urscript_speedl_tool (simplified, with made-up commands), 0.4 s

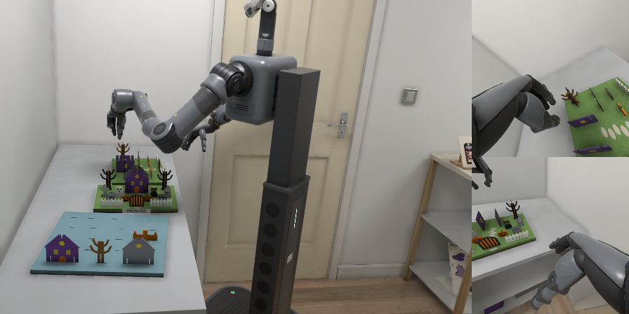R -139 686 2139, -19 85 -50, -86 10 50, 96, tips 17 -13 122, 29 106 123, 6 107 125, -18 107 121. L -452 590 1948, -3 100 9, 47 9 -88, 22, tips 17 -28 124, 25 -66 125, 6 -66 125, -13 -40 67. Base. Camera 764, 3 32 95, 100 -9 0

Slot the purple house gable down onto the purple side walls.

right: speedl(in_tool([0.000, 0.000, 0.000, 0.00, 0.00, 0.00]), a=5)
right: rq_move(0)
right: set_thumb([0.000, 0.000, 0.000])
right: set_index([0.000, 0.000, 0.000])
right: set_middle([0.000, 0.000, 0.000])
right: set_ring([0.000, 0.000, 0.000])
left: speedl(in_tool([-0.092, 0.173, -0.021, 0.01, -0.08, -0.70]), a=5)
left: rq_move(197)
left: set_thumb([0.000, 0.000, 0.000])
left: set_index([0.000, 0.000, 0.000])
left: set_middle([0.000, 0.000, 0.000])
left: set_ring([0.000, 0.000, 0.000])
set_base([0.000, 0.000, 0.000])
